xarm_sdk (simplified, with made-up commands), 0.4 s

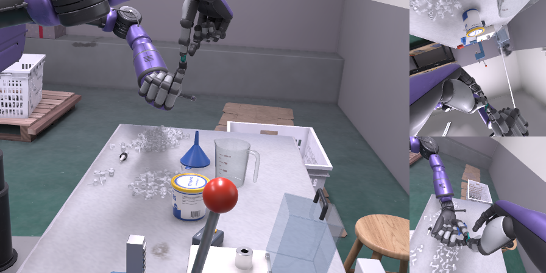R 769 -117 1188, -21 -2 -98, 56 82 -13, 7, tips 35 51 219, 37 108 219, 10 60 133, -16 57 117, -35 59 110. L 728 -101 1114, 25 -52 82, 26 85 46, 0, tips 37 -68 218, 37 -101 222, 10 -60 133, -16 -58 117, -34 -59 110. Camera 662 -1716 1457, 10 94 -34, 99 -8 6
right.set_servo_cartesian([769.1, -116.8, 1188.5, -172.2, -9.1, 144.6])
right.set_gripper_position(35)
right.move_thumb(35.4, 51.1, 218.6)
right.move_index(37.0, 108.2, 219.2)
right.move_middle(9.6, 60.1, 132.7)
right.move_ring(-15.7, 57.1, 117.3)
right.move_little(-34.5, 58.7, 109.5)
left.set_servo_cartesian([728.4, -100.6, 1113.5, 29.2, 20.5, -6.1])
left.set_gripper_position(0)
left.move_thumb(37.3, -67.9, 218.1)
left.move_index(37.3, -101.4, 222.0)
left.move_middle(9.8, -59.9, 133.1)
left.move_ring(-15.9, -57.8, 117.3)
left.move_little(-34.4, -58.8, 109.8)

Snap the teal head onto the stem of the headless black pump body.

right.set_servo_cartesian([768.4, -113.6, 1177.1, -172.7, -8.9, 144.6])
right.set_gripper_position(0)
right.move_thumb(39.4, 64.6, 216.6)
right.move_index(36.3, 108.4, 219.1)
right.move_middle(9.6, 60.2, 132.7)
right.move_ring(-16.3, 57.1, 117.6)
right.move_little(-32.5, 59.1, 109.1)
left.set_servo_cartesian([728.2, -102.8, 1120.2, 28.8, 20.1, -6.4])
left.set_gripper_position(1)
left.move_thumb(39.5, -75.6, 214.7)
left.move_index(36.6, -94.4, 220.1)
left.move_ring(-16.3, -56.9, 117.8)
left.move_little(-32.3, -59.3, 109.4)
